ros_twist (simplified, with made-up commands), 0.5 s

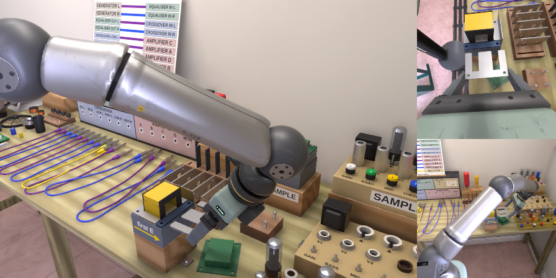R 444 -397 126, 1 58 -81, 100 0 1, 95. Camera 22 -727 539, 72 56 -41, 61 -79 -3

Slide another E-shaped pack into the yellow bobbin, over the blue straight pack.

twist: {linear: {x: -0.013, y: 0.017, z: -0.003}, angular: {x: 0.06, y: 0.01, z: 0.00}}
gripper: {position: 0.085}
